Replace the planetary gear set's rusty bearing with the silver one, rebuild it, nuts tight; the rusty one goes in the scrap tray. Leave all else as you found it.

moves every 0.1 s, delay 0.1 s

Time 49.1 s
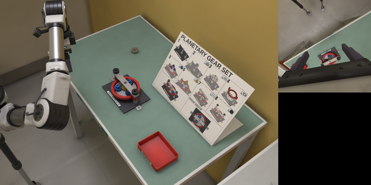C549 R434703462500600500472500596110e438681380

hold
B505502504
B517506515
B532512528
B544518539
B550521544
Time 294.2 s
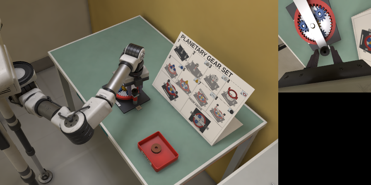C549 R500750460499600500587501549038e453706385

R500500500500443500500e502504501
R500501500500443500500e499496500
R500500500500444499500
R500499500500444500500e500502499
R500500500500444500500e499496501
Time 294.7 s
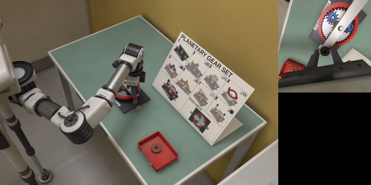C549 R500750460500600500496500600038e453707385

R500500500500447500462
R500500500500460500500
R500500500500476500500
R500500500500490500500
R500500500500497500500
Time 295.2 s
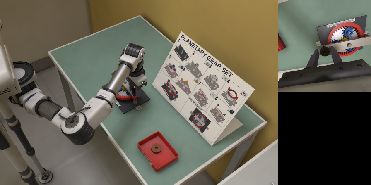C549 R500750460500600500440500580029e453708385

hold
hold
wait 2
R500500500500522500500
R500500500500545500500
R500501500500556500500e494481501
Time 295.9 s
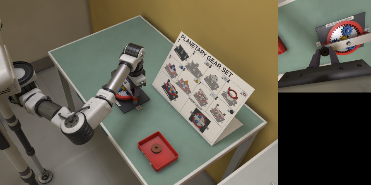C549 R500750460500600500457500590028e453707385

R500501500500557500500
R500501500500557500500
R500501499500557500500
R500501499500557501500
R500501499500557501500e498493501
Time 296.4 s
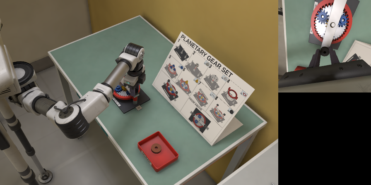C549 R500750461500600500561500579028e450696386

R500501499500557501500e500499500
R500501499500557501500e499499499
R500501499500557501500e500502499
R500501499500557501500
R499501499500556501500e500501499
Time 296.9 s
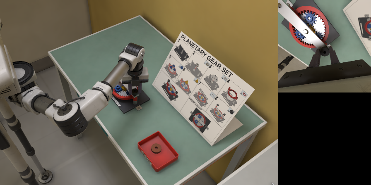C549 R501750461500600500600500500028e450696386

R499501499500557501500e500503498
R499501499500557501500e500502499
R499501499500557501500e500504498
R499501499501556501500
R499501499501557501500e500504498
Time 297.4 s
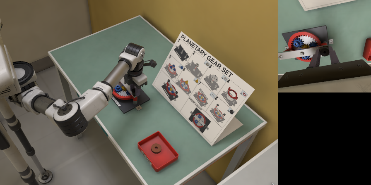C549 R501750461500600500545500411028e449695386

R499501499501557501500e500502499
R499501499501557500500e501505498
R498501500501557500500e500503498
R498501500501557500500
R499501500501556500500e499502498
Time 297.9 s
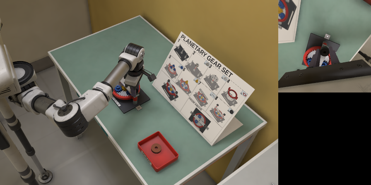C549 R501750460501600500448500415028e449695386

R499501500501556500500e500504498
R499501500501557500500e501506498
R499501500501554500510e500503498
R499501500501540500500
R499501500501523500500
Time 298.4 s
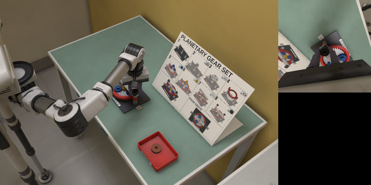C549 R501750460500600499401500485028e450696386

R499501501501508500500
R500500501501495500500
R500499500500474500500
R501500500500455499500
R500500500500446499500
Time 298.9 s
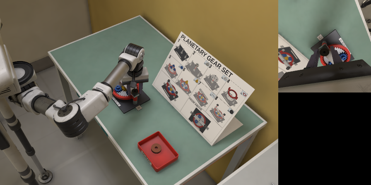C549 R500750460500600500403500474038e450696386

R500500500500444500500e506520498
R500500500500444500500
R500501500500444500500
R500500500500444500500
R500500500500444500500e501500501
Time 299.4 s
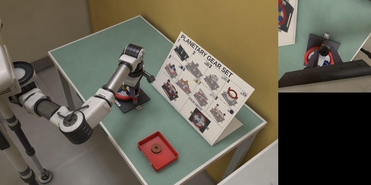C549 R500750460500600500478500402038e453707385

R500500501500444500500
R500499500500444499500
R500500500500444500500e500500500
R500500499500444500500e498494500
R500500500500444500500
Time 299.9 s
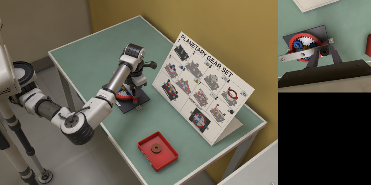C549 R500750460500600500563500422038e453707385

R500500500500444500500e500500500
R500501500500444500500e499496500
R500500499500444499500
R500500500500444500500e500500500
R500500500500444500500e499497500
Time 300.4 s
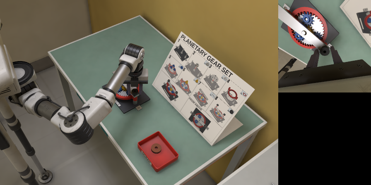C549 R500750460500600500598500520038e453707385

R500499500500444500500
R500500500500444500500e502506500
R500501501500444500500e499497500
R500500500500444500500
R500499500500444500500e500500500
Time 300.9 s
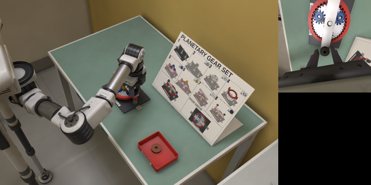C549 R500750460500600500536500593038e453706385

R500500500500444500500e499496500
R500500500500444500500
R500500500500446500462
R500501500500460500500
R501500500500476499500
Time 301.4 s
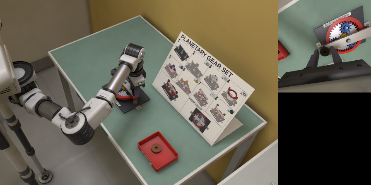C549 R500750460500600500452500588037e454708385

R500500500500490500500
R500500499500497500500
hold
hold
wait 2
R500500500500523500500e497490500
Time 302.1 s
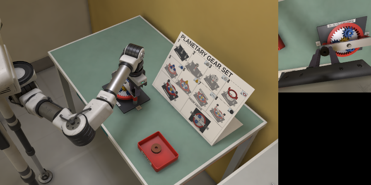C549 R500750460500600500440500580028e454709385

R500500500500546500500
R500500499500557500500
R500500499500557500500
R500500499500557500500
R500500499500557501500
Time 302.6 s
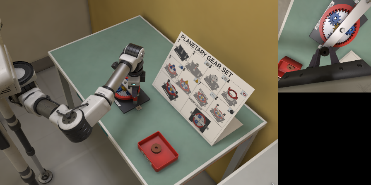C549 R500750460500600500527500596028e452702385

R500500499500558501500
R500500499500558501500
R500500499500558500500e497492501
R500500499500557500500e499497501
R500500499500557501500e499498500
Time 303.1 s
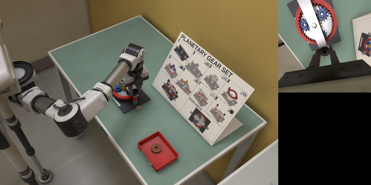C549 R500750461500600500593500537028e450696386

R500500499500558501500e500502499
R499500499500558501500
R499500499500557501500e501504499
R499500499500557501500e500502499
R499500499500558501500e499499499
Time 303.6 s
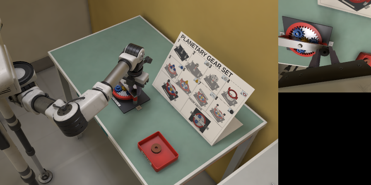C549 R501750460500600500580500440028e449696386

R499500499501558501500e500501499
R499500499501557501500
R499500499501557501500e501504499
R499500500501558500500e500503499
R499500500501558500500e501506498
